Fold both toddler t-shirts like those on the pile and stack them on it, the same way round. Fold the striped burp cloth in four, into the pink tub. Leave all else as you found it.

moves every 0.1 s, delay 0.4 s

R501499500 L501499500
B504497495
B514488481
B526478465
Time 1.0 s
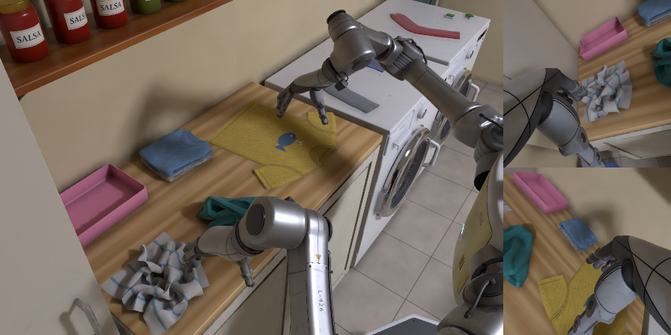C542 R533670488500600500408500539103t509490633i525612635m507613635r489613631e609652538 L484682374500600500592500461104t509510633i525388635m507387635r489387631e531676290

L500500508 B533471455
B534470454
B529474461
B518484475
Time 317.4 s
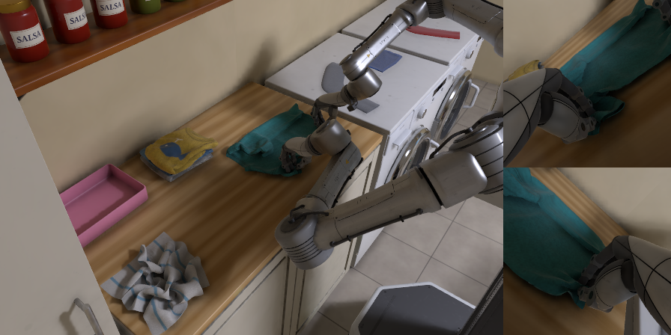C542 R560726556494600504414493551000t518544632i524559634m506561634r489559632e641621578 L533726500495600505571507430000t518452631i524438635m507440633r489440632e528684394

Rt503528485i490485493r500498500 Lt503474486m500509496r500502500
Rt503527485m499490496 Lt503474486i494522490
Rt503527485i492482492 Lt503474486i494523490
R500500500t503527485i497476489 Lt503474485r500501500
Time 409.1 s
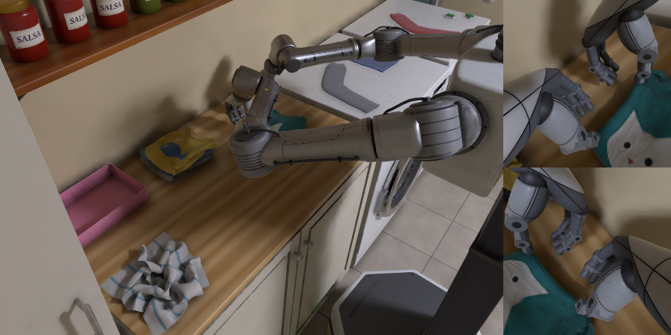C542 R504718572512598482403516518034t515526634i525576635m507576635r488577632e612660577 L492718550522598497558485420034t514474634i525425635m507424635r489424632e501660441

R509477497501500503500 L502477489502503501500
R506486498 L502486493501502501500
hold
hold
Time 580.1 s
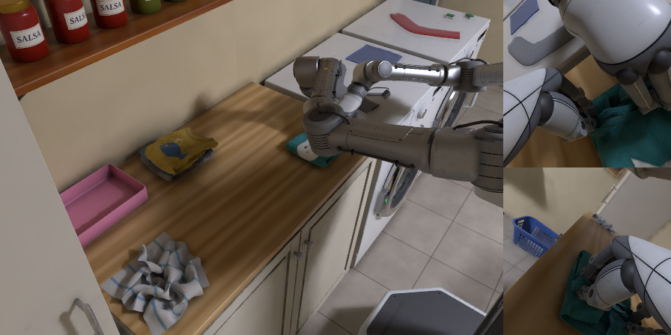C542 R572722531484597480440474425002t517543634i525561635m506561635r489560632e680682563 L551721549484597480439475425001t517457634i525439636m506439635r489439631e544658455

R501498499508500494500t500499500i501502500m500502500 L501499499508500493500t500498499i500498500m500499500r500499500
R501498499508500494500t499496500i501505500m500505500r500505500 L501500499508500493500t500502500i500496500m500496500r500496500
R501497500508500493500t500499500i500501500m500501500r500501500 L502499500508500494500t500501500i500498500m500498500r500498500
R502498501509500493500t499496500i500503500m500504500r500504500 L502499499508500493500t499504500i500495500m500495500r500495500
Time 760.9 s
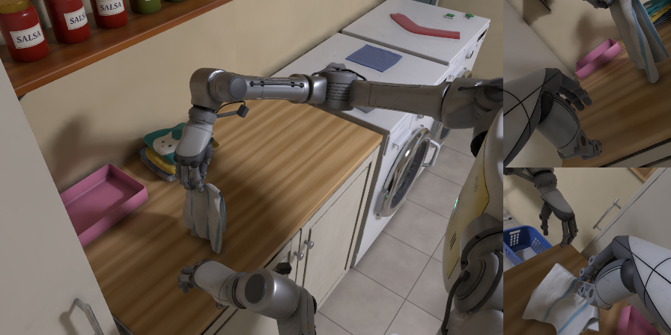C542 R467678432497600493462493408000t518547632i527560636m505559636r489552632e555650489 L474708377474595517579531447059t513487634i525411635m507411635r488411631e529687271

Rt504531483
Rt504531483
Rt504531483
Rt504531483
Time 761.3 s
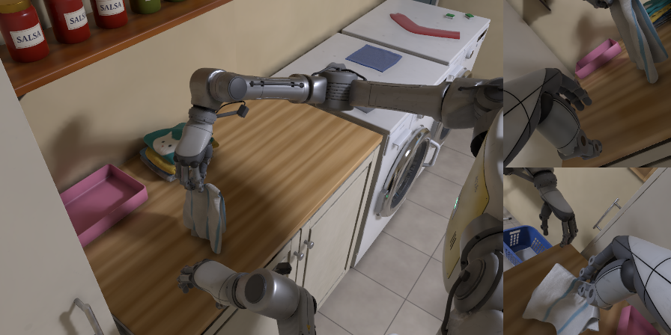C542 R467678432497600493462493408000t518547632i527560636m505559636r489552632e555650489 L474708377474595517579531447059t513487634i525411635m507411635r488411631e529687271

Rt504531483
R502498500t504531483
R502495501t504531483
R501491501499501501500t504531483
R501489502498501501500t504531483e500494502
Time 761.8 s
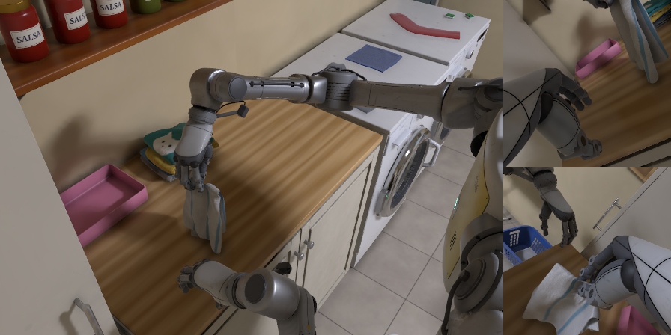C542 R467678432497600493462493408000t518547632i527560636m505559636r489552632e555650489 L474708377474595517579531447059t513487634i525411635m507411635r488411631e529687271

R501489503t504531483
R501491503499501501500t504531483
R500492503498501501500t504531483
R500493504498501501500t504531483
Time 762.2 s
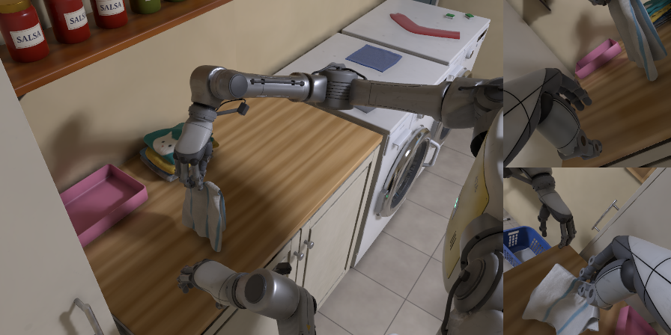C542 R467676432496600492461492408000t518547632i527560636m505559636r489552632e555649490 L474708377474595517579531447059t513487634i525411635m507411635r488411631e529687271

R500494504498502502500t504531483
R500495504497503503500t504531483
R500496506497503503500t504531483
R499496507497502502500t504531483
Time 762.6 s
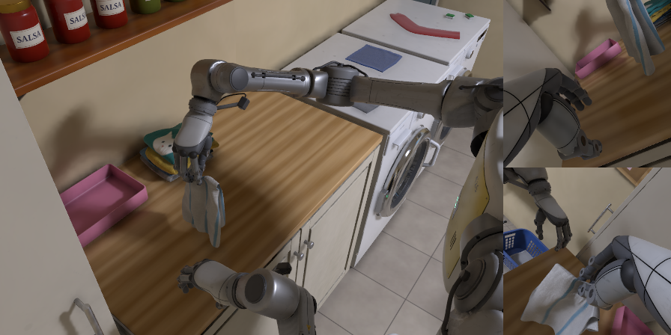C542 R466673433495599490460489409000t518547632i527560636m505559636r489552632e555647491 L474708377474595517579531447059t513487634i525411635m507411635r488411631e529687271

R499496507497502502500t504531483
R498496508497503503500t504531483
R498496509497503503500t504531483
R498496509497502502500t504531483
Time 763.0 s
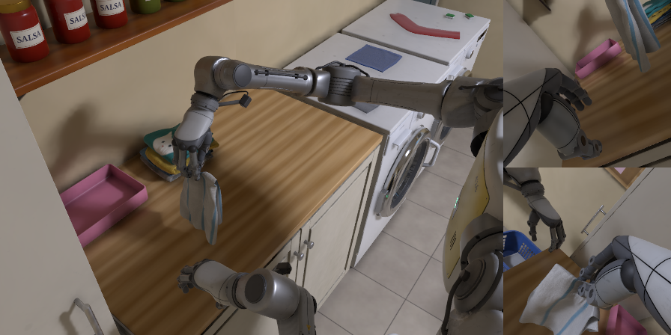C542 R465671435491599487457484411000t518547632i527560636m505559636r489552632e557648493 L474708377474595517579531447059t513487634i525411635m507411635r488411631e529687271

R497496509497502502500t504531483
R497497510497503503500t504531483
R497497511497503503500t504531483
R496496512497502503500t504531483
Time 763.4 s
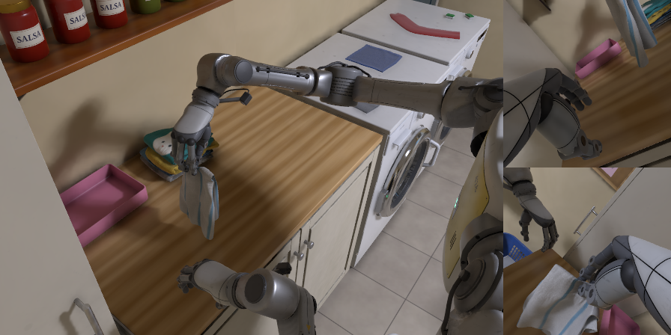C542 R463669438487598482454479414000t518547632i527560636m505559636r489552632e559650494 L474708377474595517579531447059t513487634i525411635m507411635r488411631e529687271

R496496512497502503500t504531483
R495498512497503503500t504531483
R495498513497503502500t504531483
R495497514497503502500t504531483
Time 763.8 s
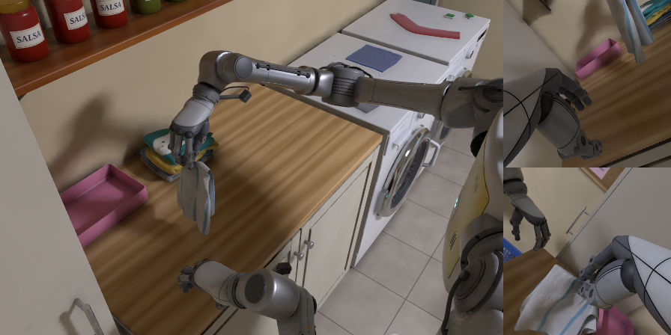C542 R461668442483596478452473416000t518547632i527560636m505559636r489552632e560651496 L474708377474595517579531447059t513487634i525411635m507411635r488411631e529687271

R495498514497502503500t504531483
R494499515497502503500t504531483
R494498515497503503500t504531483
R494498515497503503500t504531483
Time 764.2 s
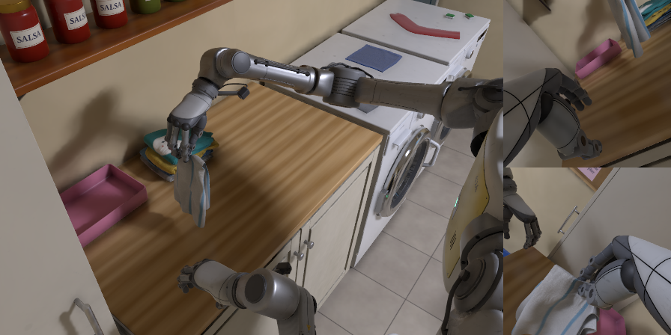C542 R458667447479595475450468420000t518547632i527560636m505559636r489552632e561652496 L474708377474595517579531447059t513487634i525411635m507411635r488411631e529687271

R494499515497503503500t504531483
R496499510t504531483
Rt504531483
Rt504531483
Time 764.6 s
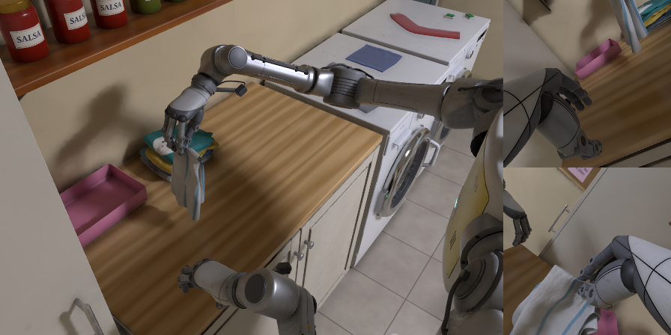C542 R454667453474592471449462423000t518547632i527560636m505559636r489552632e562653497 L474708377474595517579531447059t513487634i525411635m507411635r488411631e529687271

Rt504531483
Rt504531483
Rt504531483
Rt504531483
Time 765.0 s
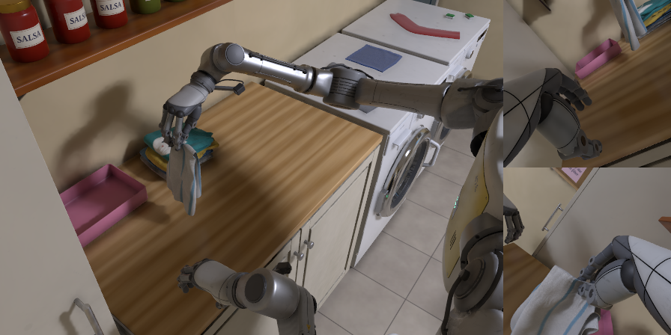C542 R452667457472591470448459425000t518548632i527560636m505559636r489552632e562653497 L474708377474595517579531447059t513487634i525411635m507411635r488411631e529687271

Rt504531483
Rt504531483
Rt504531483
Rt504531483
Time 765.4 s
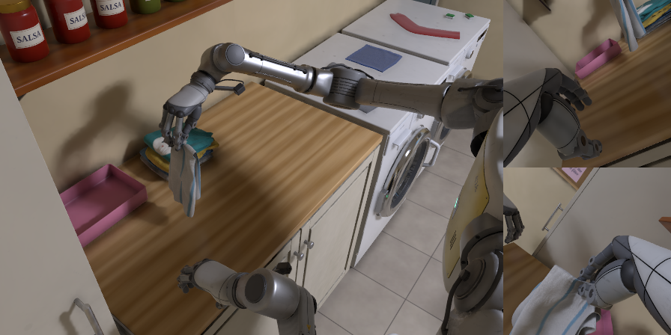C542 R452667457472591470448459425000t518548632i527560636m505559636r489552632e562653497 L474708377474595517579531447059t513487634i525411635m507411635r488411631e529687271

Rt504531483
Rt504531483
R502499501t504531483 L502499501
R504499502t504531483 L503499501 B501500501
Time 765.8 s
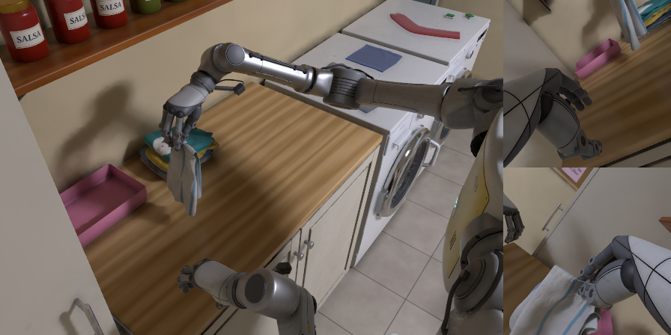C542 R452667457472591470448459425000t518548632i527560636m505559636r489552632e562653497 L474708377474595517579531447059t513487634i525411635m507411635r488411631e529687271

R506498503t504531483 L504499502500501500500 B502501502
R507498504t504531483 L505499504 B503502503
R508499505500501500500t504531483 L505499505 B504502504
R510500506t504531483 L507499505500501500500 B506502506
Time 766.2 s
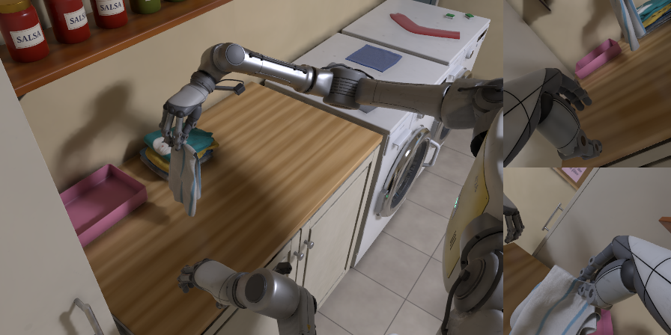C542 R453667457472591470448459425000t518548632i527560636m505559636r489552632e562653497 L474708377474595517579531447059t513487634i525411635m507411635r488411631e529687271

R513499508499501500500t504531483 L509499507 B507503507
R514499509499502500500t504531483 L509499508501502500500 B507503507
R515499509500502500500t504531483 L510499509 B508504508
R517498510500502500500t504531483e514502512 L512499509500502500500 B509504510
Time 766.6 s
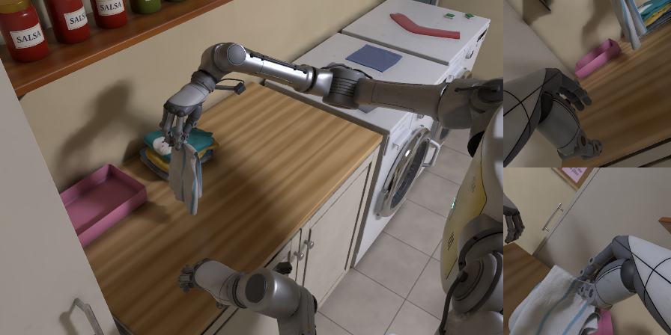C542 R453667457472591470448459425000t518548632i527560636m505559636r489552632e562654498 L474708377474595517579531447059t513487634i525411635m507411635r488411631e529688272

R519499511t504531483e516501514 L513499510500502500500 B510504510
R520500513500502500500t504531483e516504513 L513500511500502500500 B511504511
R521499514500502500500t504531483e518504513 L514499512500503500500 B511505512
R522500514500502500500t504531483 L515499512500503500500 B512506513
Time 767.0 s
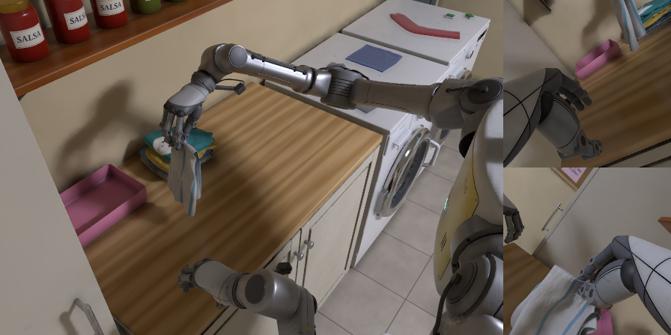C542 R453667457472591470448459425000t518548632i527560636m505559636r489552632e561656501 L475708377474595518579531448059t513487634i525411635m507411635r488411631e528690271

R524499514500503500500t504531483 L516499513500502500500 B513506513
R524498515500503500500t504531483 L516500514500503500500 B514506513
R524499516500502499500t504531483 L516499514500503500500e496505511 B514506514
R526500517500502499500t504531483 L518499515500503500500e496505512 B514507515
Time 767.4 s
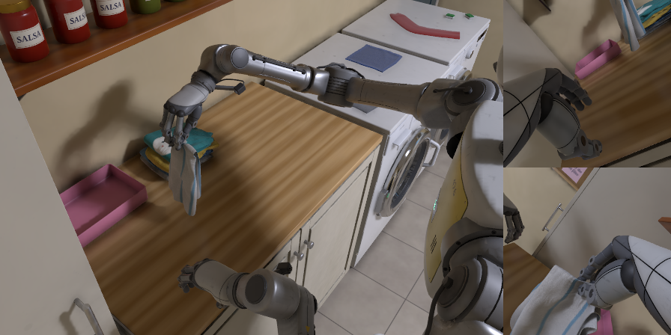C542 R453667457472591470448459425000t518548632i527560636m505559636r489552632e560658506 L475708377475595517579531447059t513487634i525411635m507411635r488411631e526692272

R527499517499503500500t504531483 L518499515500503500500 B514507515
R527499516499503500500t504531483 L518500514500503500500 B515507515
R527499517500503500500t504531483 L519499515500503500500 B516507516
R527500518500503499500t504531483 L519499516500503500500 B516507517
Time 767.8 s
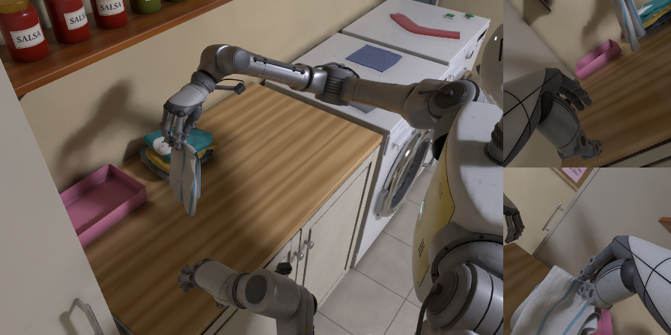C542 R453667457472591470448459425000t518548632i527560636m505559636r489552632e558659510 L475708377474595517579531447059t513487634i525411635m507411635r488411631e523695272

R527500518500503499500t504531483 L518500516500504500500 B515507516
R529499517500503500500t504531483 L519499515500504500500 B516507516
R529498517500503500500t504531483 L520499515500503500500 B516507516
R528499517500503500500t504531483 L519499515500503500500e496506515 B516507516
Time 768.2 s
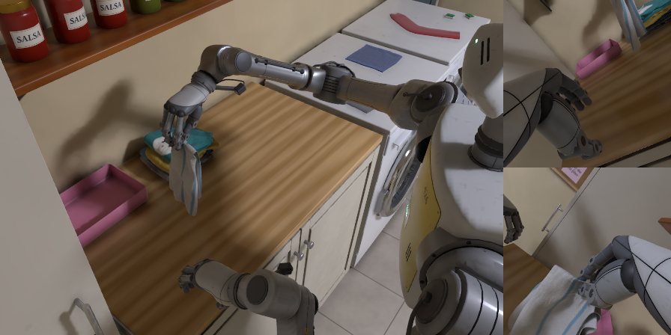C542 R453667457472591470448459425000t518548632i527560636m505559636r489552632e557660514 L475708377474595517579531448059t513487634i525411635m507411635r488411631e520699273

R527500517500502499500t504531483 L518500516500503500500 B515507516
R527499517500502499500t504531483 L518500515500503499500 B515507516
R526499516500503500500t504531483 L518499514500503500500 B515506515
R526499516500503500500t504531483 L518499514500503500500 B515506515
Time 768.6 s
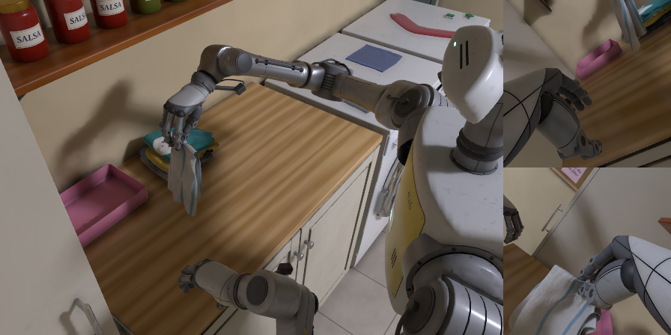C542 R453667456472591470448459425000t518548632i527560636m505559636r489552632e556660517 L475708377474595517579531448059t513487634i525411635m507411635r488411631e517703274

R525499516500503500500t504531483 L517499514500503500500 B514506515
R524499514500502500500t504531483 L516499513500503500500 B513506514
R523499513500502499500t504531483e527490507 L516499512500503500500 B513506513
R522499513500502499500t504531483 L514499511500503500500 B512506513
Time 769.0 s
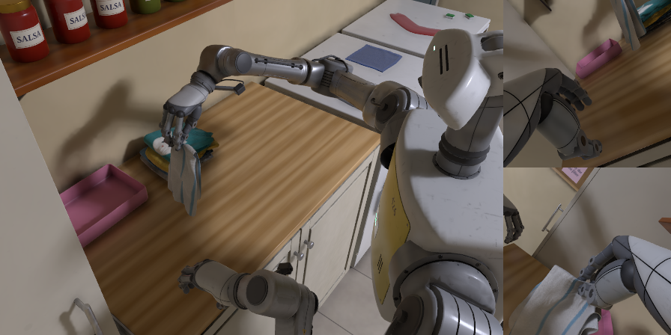C542 R453667456472591469448459425000t518548632i527560636m505559636r489552632e556658519 L475708377474595517579531448059t513487634i525411635m507411635r488411631e514706276

R521499512500502500500t504531483 L514500511 B512506512
R519499511500502500500t504531483 L513500510500502500500e498503510 B511505511
R518499511500502500500t504531483 L513499510500502500500 B511504510
R517499510500502499500t504531483 L511499509500502499500 B509504510
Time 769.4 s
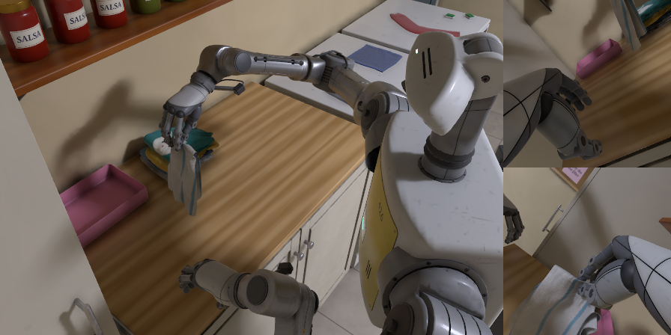C542 R452667456472591469448459425000t518548632i527560636m505559636r489552632e557654520 L475708377474595517579531447059t513487634i525411635m507411635r488411631e512709278

R515499509t504531483 L511500508500502499500 B508504509
R514499507501501500500t504531483 L510499506501502500500 B508503508
R513499506500501500500t504531483 L509499505 B507503507
R510499506500501500500t504531483 L506500505500501500500 B506503506
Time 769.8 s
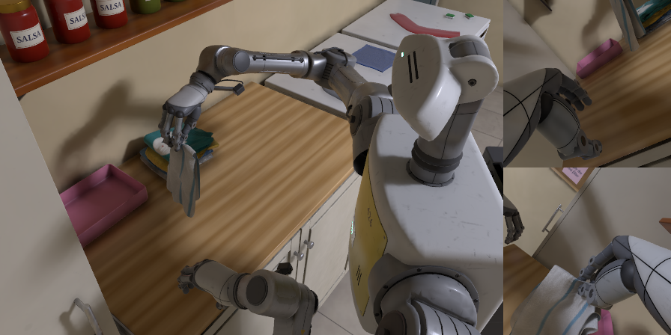C542 R452667456472591469449458425000t518548632i527560636m505559636r489552632e557651519 L475708377474595517579531448059t513487634i525411635m507411635r488411631e509711279

R508499505500501500500t504531483 L506500504 B504502505
R507499503t504531483 L505499502500501500500 B503501503
R506499502500501500500t504531483 L504499501 B503501502
Rt504531483 L503499501
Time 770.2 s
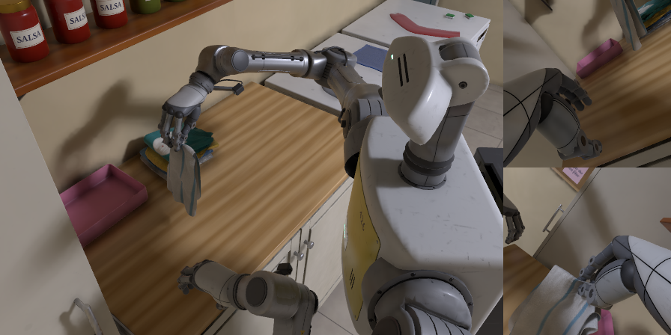C542 R452667456473591469449459425000t518548632i527560636m505559636r489552632e557650518 L474708377474595517580531448059t513487634i525411635m507411635r488411631e509713279

R502499499t504531483
Rt504531483
Rt504531483
Rt504531483
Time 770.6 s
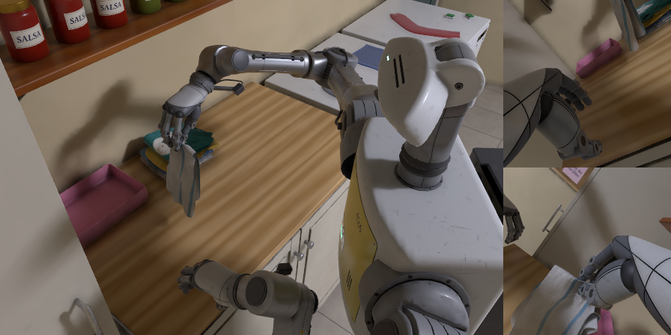C542 R452667456472591469449459425000t518548632i527560636m505559636r489552632e558650518 L474708377474595517579531448059t513487634i525411635m507411635r488411631e508713279

Rt504531483
Rt504531483
Rt504531483
Rt504531483
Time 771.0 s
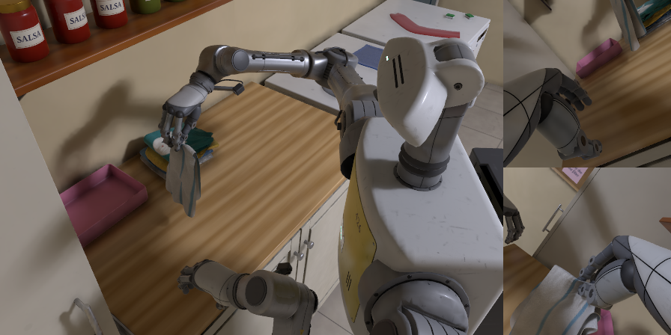C542 R452667456472591469449459425000t518548632i527560636m505559636r489552632e558650518 L475708377474595517580531448059t513487634i525411635m507411635r488411631e508713280

Rt504531483
Rt504531483
Rt504531483
Rt504531483
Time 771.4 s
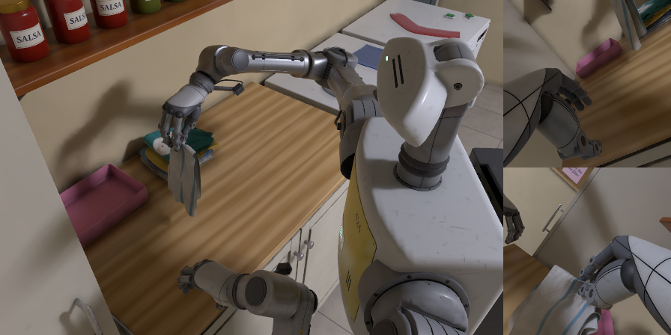C542 R452667456473591469449459425000t518548632i527560636m505559636r489552632e558650518 L474708377474595517580531448059t513487634i525411635m507411635r488411631e508713280

Rt504531483
Rt504531483
Rt504531483
Rt504531483
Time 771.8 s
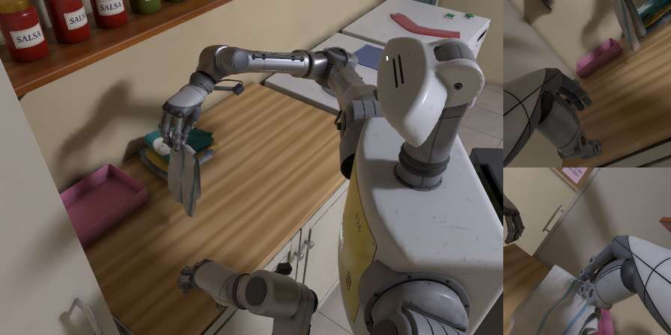C542 R452667456473591469449459425000t518548632i527560636m505559636r489552632e558650518 L474708377474595517580531448059t513487634i525411635m507411635r488411631e508713280

Rt504531483
Rt504531483
Rt504531483
Rt504531483
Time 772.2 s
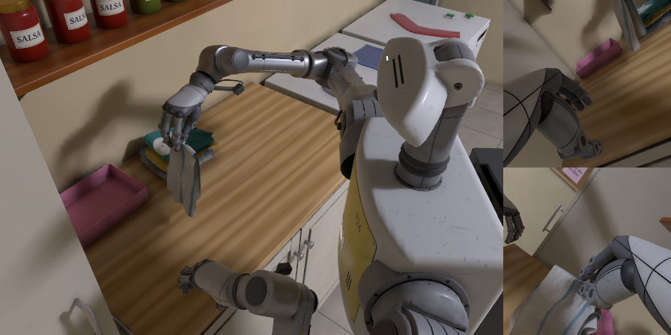C542 R452667456473591469449459425000t518548632i527560636m505559636r489552632e558650518 L474708377474595517580531448059t513487634i525411635m507411635r488411631e508713280

Rt504531483
Rt504531483
Rt504531483
R498499502t504531483
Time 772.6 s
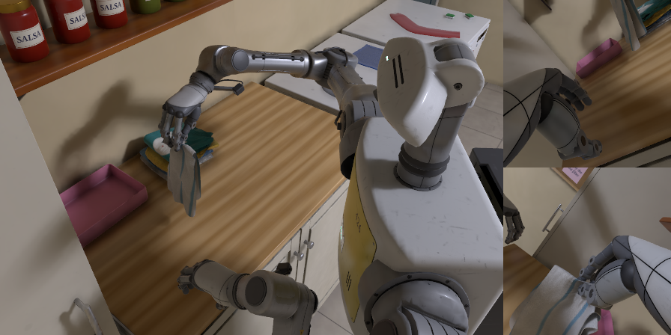C542 R452667456473591469449459425000t518548632i527560636m505559636r489552632e558650518 L474708377474595517580531448059t513487634i525411635m507411635r488411631e508713280

R493498508499501501500t504531483
R489498513498501501500t504531483
R487499514498501501500t504531483
R487498514499501502500t504531483
R487498514499501502500t504531483
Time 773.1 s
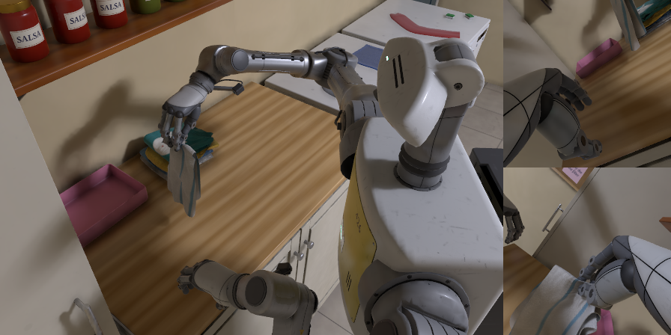C542 R452667457472591469449459425000t518548632i527560636m505559636r489552632e557650518 L474708377474595517580531448059t513487634i525411635m507411635r488411631e508713280

R488498514499501502500t504531483
R488499514498501501500t504531483
R488499514498501501500t504531483
R487499513499502502500t504531483
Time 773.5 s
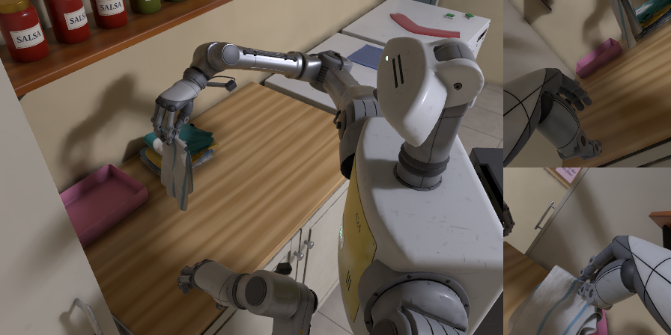C542 R446667463470590467448456427000t518548632i527560636m505559636r489552632e554653517 L474708377474595517580531448059t513487634i525411635m507411635r488411631e508713280

R487498513499502502500t504531483
R488499513499501501500t504531483
R488499513499501501500t504531483
R487499513t504531483
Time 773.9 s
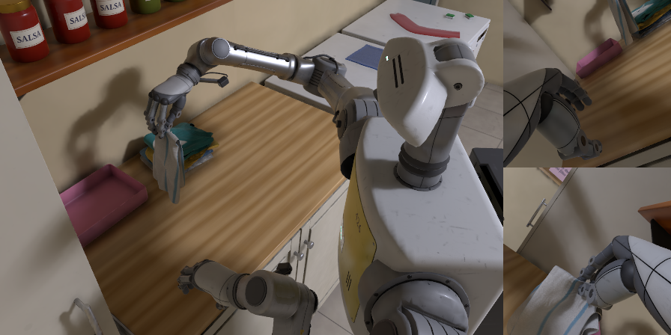C542 R440667469469588464448453429000t518548632i527560636m505559636r489552632e550656516 L474708377474595517580531448059t513487634i525411635m507411635r488411631e508713280

R486499513t504531483
R486499513t504531483
R486499514t504531483
R486499514t504531483
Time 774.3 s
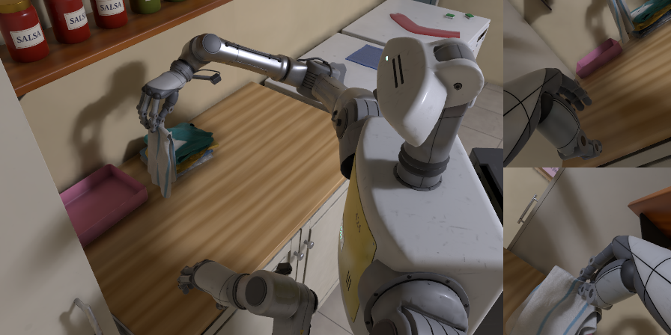C542 R434667475466587463448450430000t518548632i527560636m505559636r489552632e545658515 L474708377474595517580531448059t513487634i525411635m507411635r488411631e508713280

R486500514500501500500t504531483
R487500513t504531483
R488500512t504531483e485496497
R489500510501501501500t504531483
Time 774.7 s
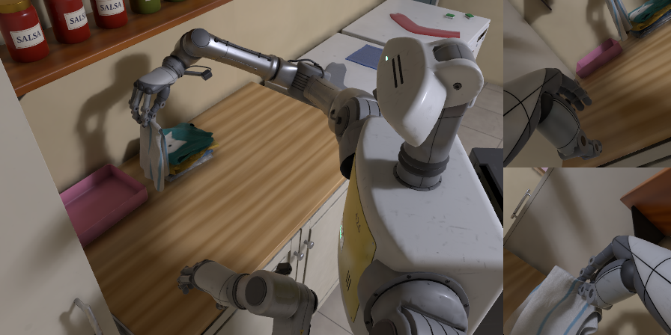C542 R427667482466587463448450431000t518548632i527560636m505559636r489552632e538659513 L474708377474595517580531448059t513487634i525411635m507411635r488411631e508713280

R490499509t504531483
R492501507t504531483
R494501505t504531483
R495502504501501499500t504531483
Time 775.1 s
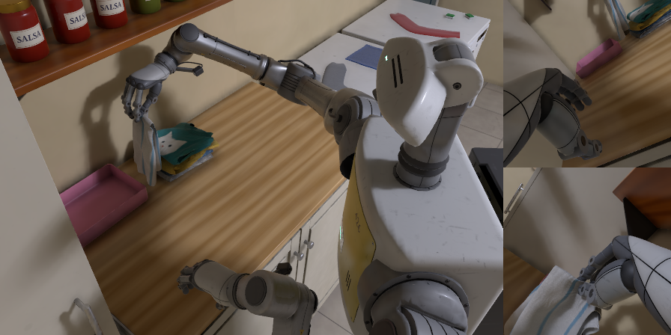C542 R421668488466587463448450431000t518548632i527560636m505559636r489552632e531658512 L474708377474595517580531448059t513487634i525411635m507411635r488411631e508713280

R496503503t504531483
R497506502502500499500t504531483
R497508502502500499500t504531483
R497509501t504531483
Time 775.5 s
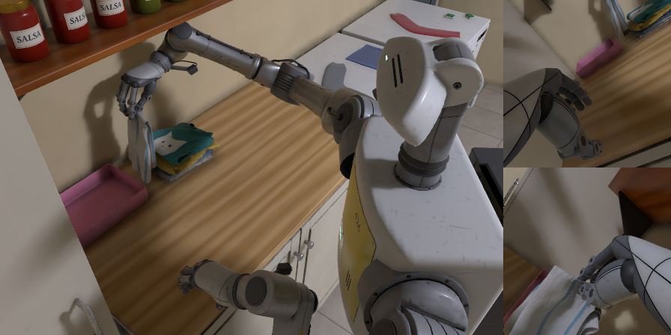C542 R416669491465586464447450431000t518548632i527560636m505559636r489552632e527658511 L474708377474595517580531448059t513487634i525411635m507411635r488411631e508713280

R498510500502500499500t504531483
R500510500t504531483
R500508500t504531483
R501504499501501500500t504531483
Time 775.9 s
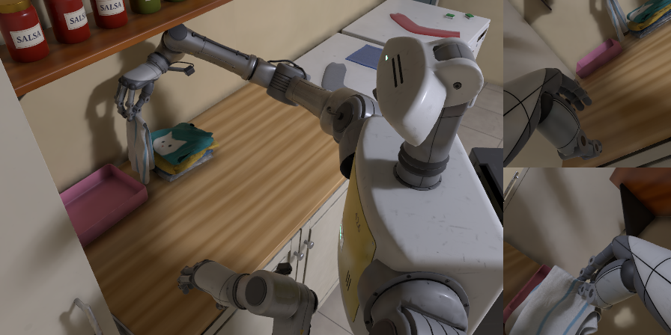C542 R414672493467588466446452430000t518548632i527560636m505559636r489552632e524658510 L474708377474595517580531448059t513487634i525411635m507411635r488411631e508713280

Rt504531483
R502498499500500500500t504531483
Rt504531483
Rt504531483
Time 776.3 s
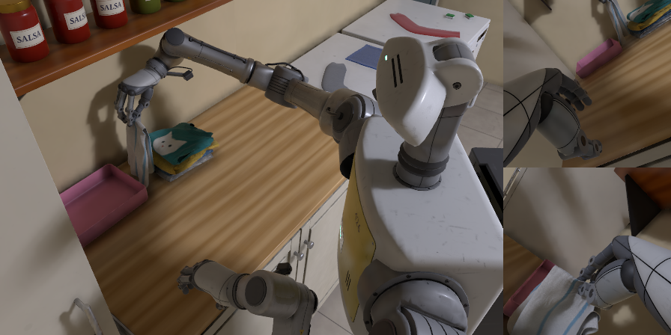C542 R413676494468589467446454430000t518548632i527560636m505559636r489552632e523659509 L474708377474595517580531448059t513487634i525411635m507411635r488411631e508713280

Rt504531483
Rt504531483
R501498497t504531483
R501498496t504531483
